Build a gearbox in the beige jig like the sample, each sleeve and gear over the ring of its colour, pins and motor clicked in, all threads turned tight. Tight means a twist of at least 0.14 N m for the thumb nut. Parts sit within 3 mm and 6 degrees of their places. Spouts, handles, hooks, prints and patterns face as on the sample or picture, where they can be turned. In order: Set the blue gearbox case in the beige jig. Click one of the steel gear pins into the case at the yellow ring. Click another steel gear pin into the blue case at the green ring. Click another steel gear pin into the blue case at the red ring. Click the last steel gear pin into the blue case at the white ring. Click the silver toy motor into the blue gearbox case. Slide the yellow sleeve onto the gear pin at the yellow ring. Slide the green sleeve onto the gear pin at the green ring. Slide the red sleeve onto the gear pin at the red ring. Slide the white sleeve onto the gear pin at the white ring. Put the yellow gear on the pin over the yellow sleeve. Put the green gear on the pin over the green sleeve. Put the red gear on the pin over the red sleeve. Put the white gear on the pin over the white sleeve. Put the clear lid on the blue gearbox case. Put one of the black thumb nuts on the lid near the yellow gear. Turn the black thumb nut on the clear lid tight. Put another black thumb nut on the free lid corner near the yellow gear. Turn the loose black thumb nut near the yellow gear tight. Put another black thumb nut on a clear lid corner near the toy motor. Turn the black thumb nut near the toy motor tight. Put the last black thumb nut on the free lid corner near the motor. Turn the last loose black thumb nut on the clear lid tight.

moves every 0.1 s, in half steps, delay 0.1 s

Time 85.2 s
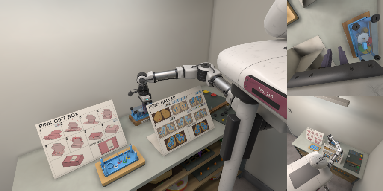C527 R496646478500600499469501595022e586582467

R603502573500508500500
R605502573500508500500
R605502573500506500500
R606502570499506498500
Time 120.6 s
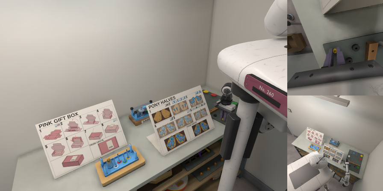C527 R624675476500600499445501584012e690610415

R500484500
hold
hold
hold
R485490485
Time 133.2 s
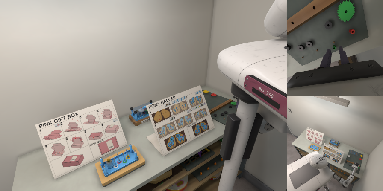C527 R661670497499600499595501532026e691604412

R493540490501502502500
R494546492
R498536496
R500520500
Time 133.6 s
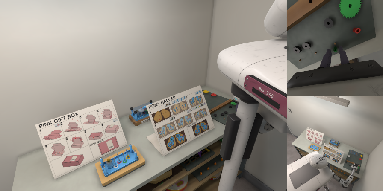C527 R660678495499600499595501531026e691608411

hold
hold
R498498501500500500475
hold
R500500500
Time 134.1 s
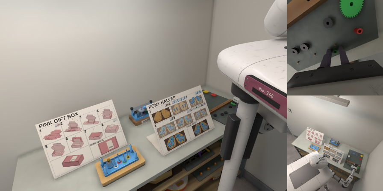C527 R660679496499600499595501531026e691608412

hold
hold
hold
R500498500
R500484500
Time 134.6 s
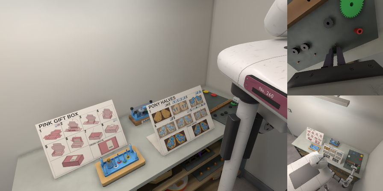C527 R660679496499600499595501531012e691608411

R500470500
R500462500
R500464500
R500478500
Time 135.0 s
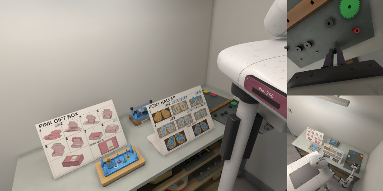C527 R660673496499600500595501531012e692604411

hold
R501500502
hold
hold
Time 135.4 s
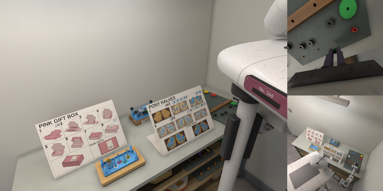C527 R660671496499600499595501531012e692604411

hold
R481492486500494500500
R458484472500488500500
R433474455500482500500
R415468445500476500500e504488489
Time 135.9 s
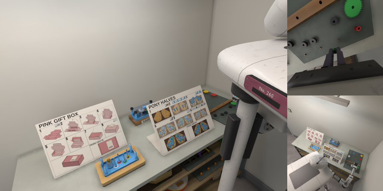C527 R655669492499600500593501536012e692602410

R404466439498474501500e502492499
R399468437498474501500e498488505
R398468439498474501500
R398470439498472501500
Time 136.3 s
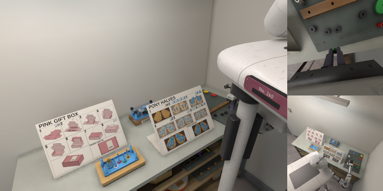C527 R635662480499600500585501553012e692599410

R396470440498472501500
R396472440498474501500
R397474442499474503500
R395474443501474502500
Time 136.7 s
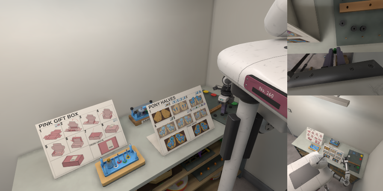C527 R613655467499600499573501568012e688595419

R393476443500472500500
R394478445498472501500e444490587
R394478445498474501500
R394480445498474501500
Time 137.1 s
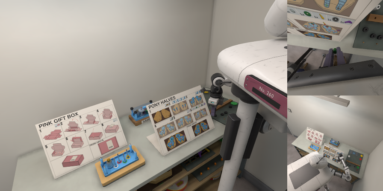C527 R591650456499600499558501581012e677592437

R393480448501474502500
R393482448501474502500
R391482449500472500500
R390484447498472501500
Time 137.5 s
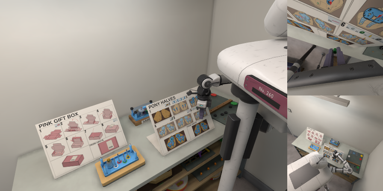C527 R569646444500600499542501591012e655587456

R389484450498474501500
R389486450499474503500
R390488451501474502500e359492541
R390490451501474502500
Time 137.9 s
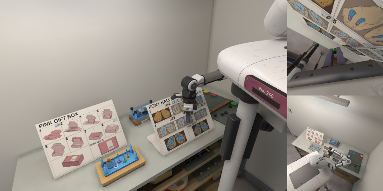C527 R546643434500600498523502597012e627583467

R388490452500472500500
R388492452498472501500
R388494452499474503500
R386498453501474502500
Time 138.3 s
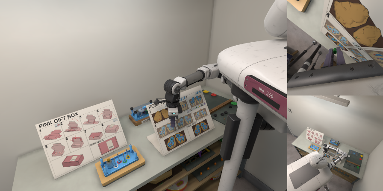C527 R523641424501600498504502600012e598582469

R387500455501472502500
R385502456500472500500
R387506459500474500500
R387510459501474502500e390520456
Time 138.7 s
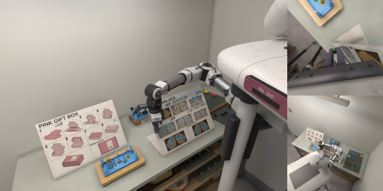C527 R499641414502600498484502599012e571582462

R385516460501474502500
R386522462501474502500
R388528463501472502500
R394534467499474503500
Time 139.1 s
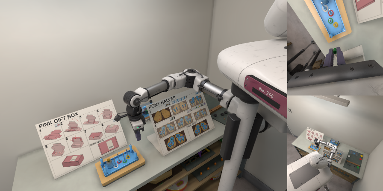C527 R475645406502600499466502594012e550587450

R417540474499478503500
R443542483501484502500
R471536493501490502500
R488526498
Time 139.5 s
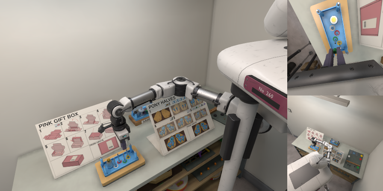C527 R460653400501600499453502588012e540592441

R499520503
R501516502500500500500
R501512502
hold
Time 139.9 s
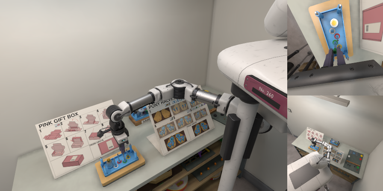C527 R459657400501600499452502588012e540594442

R500502500
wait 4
R502504499
R502508499
R503510501
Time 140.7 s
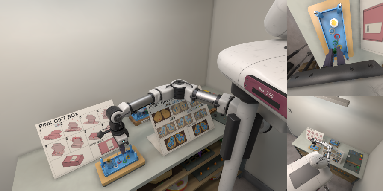C527 R460658400501600499452502588012e540595442

R501508502
R500508500
R500508500
R500506500
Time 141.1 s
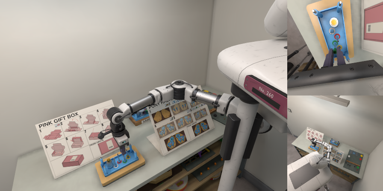C527 R460660400501600499452502588012e540595442

hold
hold
hold
R500516500
R500532500
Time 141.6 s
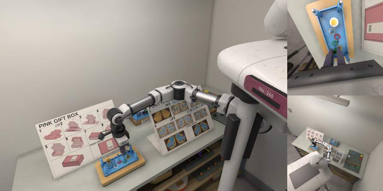C527 R460661400501600499452502588012e540596442

R499542498
R499542498
R500538500
R500532500
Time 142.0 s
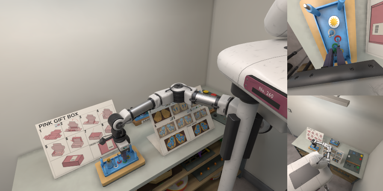C527 R460670400501600499452502588012e539600441

R500520500
R500512500
hold
hold
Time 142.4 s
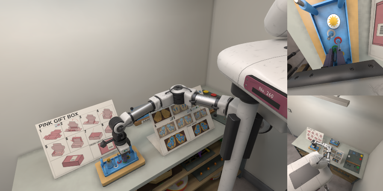C527 R460673400501600499452501588012e539602441

hold
hold
R500502500500500500510
hold
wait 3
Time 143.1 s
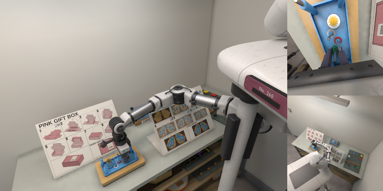C527 R460673400501600499452501588022e539602441

hold
R500486500
R500462500
R505432502500500500503
R515404504500502500500
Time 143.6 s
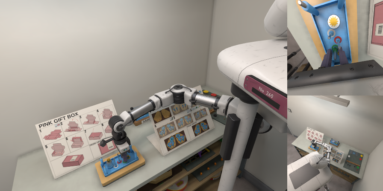C527 R460668400501600499452502588022e540598442

R541406511500506500500
R581432522500510500500
R613462530499514498500
R627478533499516498500
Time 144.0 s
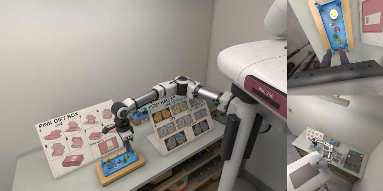C527 R471651403500600499456501590025e552589452

R629488532500516500500e607490567
R629492532500514500500
R629496532499514498500
R628498534499514498500
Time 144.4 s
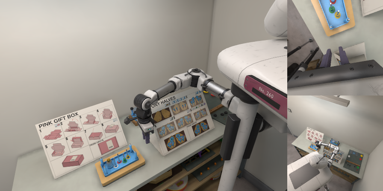C527 R498648410500600499466501594025e574586464

R628500539499516498500
R626500544499516498500
R624502547499514498500
R623506549499514498500e650508505
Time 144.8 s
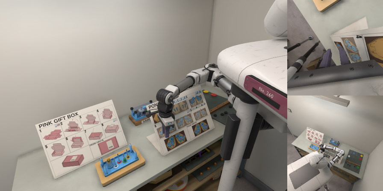C527 R524648418500600499477501597025e602585470

R621506553499516498500e659518495
R620508557499516498500e660516477
R619508560499514498500
R616510562500514500500
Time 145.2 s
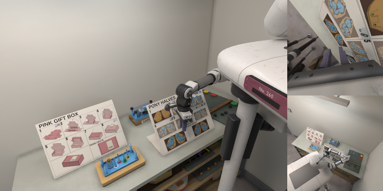C527 R549649430500600498487501599025e636588466

R614510564500514500500
R613512565499516498500
R612512568501516497500
R609512571502514499500e611522403
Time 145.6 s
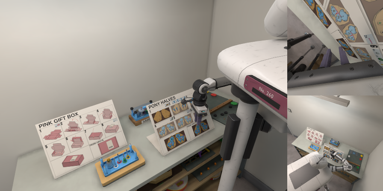C527 R572651443499600498498502600025e666592449

R609514571500514500500e595522401
R607514572499514498500e578516408
R608514574501514497500e562512415
R606512574502514499500e549514422
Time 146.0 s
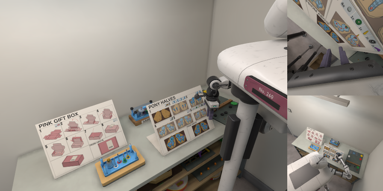C527 R595654458499600498508502600025e683596429

R608512574502516499500
R608512575501516497500
R608512575499514498500
R606510574500514500500
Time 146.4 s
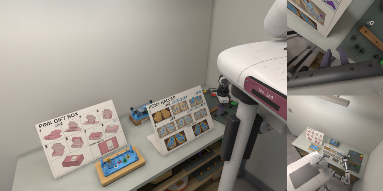C527 R618657473499600499519501598025e689598417

R606508574502516499500
R607506576502516499500
R607506576502514499500
R605504577502514499500
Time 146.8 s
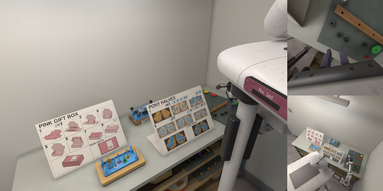C527 R640659489498600499530502595025e691599414

R605500577501514497500
R604500580499514498500
R598508576500514500500
R586526568502514499500
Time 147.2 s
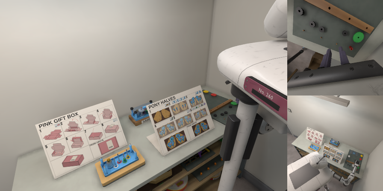C527 R662659504498600498539502592025e688599419

R562538549502510499500
R529544527502506499500
R506534508
R499518503
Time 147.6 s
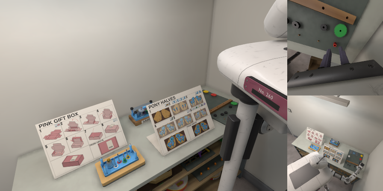C527 R673667512498600499545502589025e686603423

R498504501
hold
Re500506500
hold
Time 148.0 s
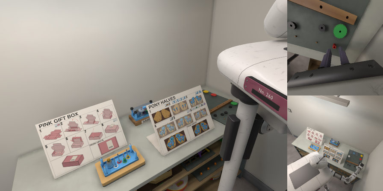C527 R673668512499600499545501589025e686604423

hold
hold
R497522499
R497544497
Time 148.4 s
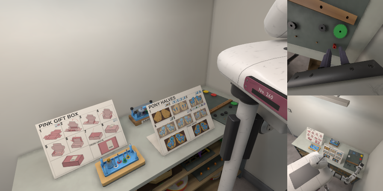C527 R673668512499600500545501589025e686605423

R497550497
R499538498
R500520500
hold
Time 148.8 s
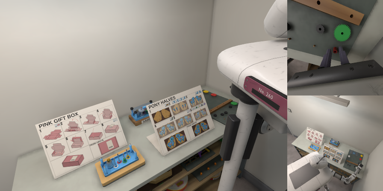C527 R673677512498600499545501589025e686609423

hold
R500500500500500500475
hold
hold
hold
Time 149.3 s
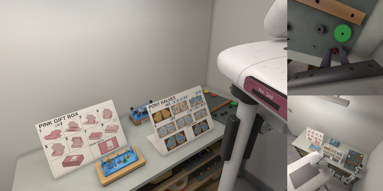C527 R673678512499600499545501589014e686609423

hold
hold
R500498500
R500486500
R500472500
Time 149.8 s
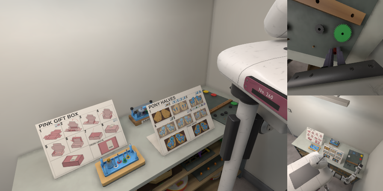C527 R673677512498600499545501589012e686608423

R500466500
R500470500
R500482500
hold
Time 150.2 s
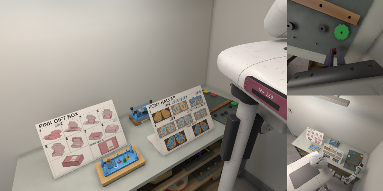C527 R673671512499600500545501589012e687605423

R502500499
hold
R498498496
R482490484500498500500
R462480468500494500500
R437470449500490500500
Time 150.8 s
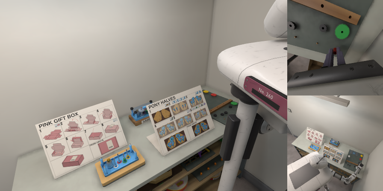C527 R671670510499600500544501590012e688604420

R414466432500488500500
R398466424498486501500e514486468
R389468424498484501500e509490476
R386472427498484501500
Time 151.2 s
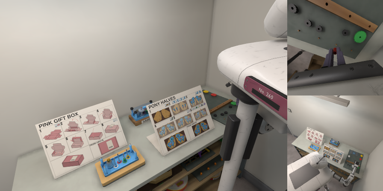C527 R653663496499600500536501593012e691601414

R384474428498486501500
R382476429498486501500
R382478429498484501500
R381482429499484503500
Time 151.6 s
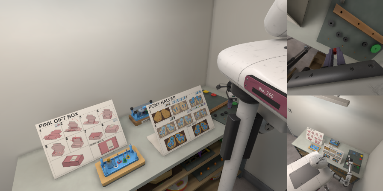C527 R629657481500600499526501597012e690597416

R381482431499484503500
R379482432498486501500
R379482432498486501500e460490574
R380484434500484500500e448492583
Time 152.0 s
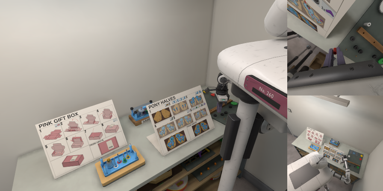C527 R604653467500600499515501599012e683594428

R380486434501484502500
R380486434499484503500
R380486434498486501500
R379488436498486501500
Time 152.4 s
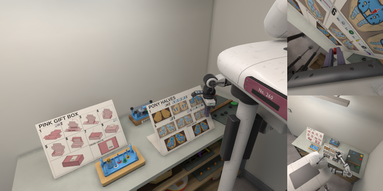C527 R580650453500600499504501600012e667591448

R379488436501484502500
R379488436499484503500
R379486436498486501500e351486568
R377488437498486501500e343488554
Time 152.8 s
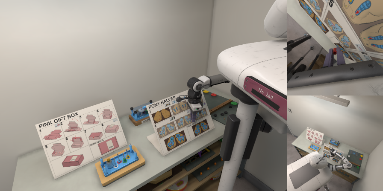C527 R554648440500600499493501600012e638586465

R377490437501484502500e342486537
R378490439501484502500e344488521
R378488439501486502500e346492507
R376490440500486500500
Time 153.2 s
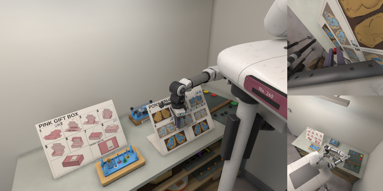C527 R529645427501600499482502598012e604584470

R377492442500484500500
R375492442499484503500
R374492445499486503500
R373494448501486502500
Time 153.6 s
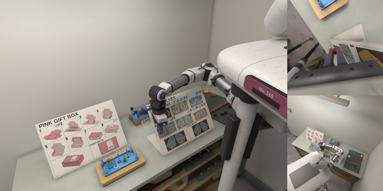C527 R503643414501600498472502596012e575583464

R371496453501484502500
R370502460501484502500
R368510467501484502500
R370520475501486502500
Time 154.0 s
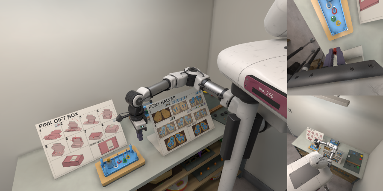C527 R477643404501600498462502592012e550585450

R377530481501486502500
R405540491501488502500
R439546496501490502500
R470540502
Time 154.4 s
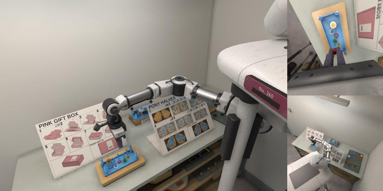C527 R454650400502600499453502588012e536591436

R489530505
R500520504500500500500
R501516502
R501510502
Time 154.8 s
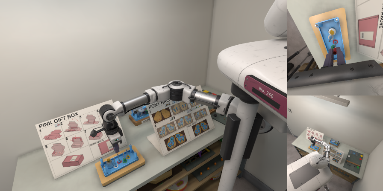C527 R452656400501600499452502588012e535593436

R500506500
hold
R500502500
hold
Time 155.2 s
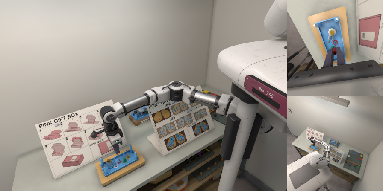C527 R452657400501600499452502588012e535594436

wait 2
R501504502
R501508502
R501508502
R500508500
R500508500
